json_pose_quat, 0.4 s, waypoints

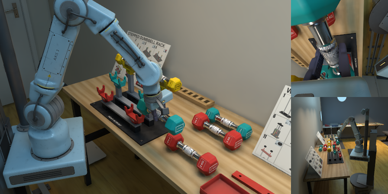R 470 -75 170, 15 6 -99, -90 -39 -16, 31. Base. Camera 234 -951 745, 19 86 -47, 97 -23 -2
{"arm": {"position": [0.470, -0.075, 0.170], "rotation": [0.068, -0.833, 0.547, -0.046], "gripper": 0.031}, "base": [0.000, 0.000, 0.000]}

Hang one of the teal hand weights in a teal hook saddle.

{"arm": {"position": [0.462, 0.077, 0.238], "rotation": [0.075, -0.835, 0.543, -0.046], "gripper": 0.000}}
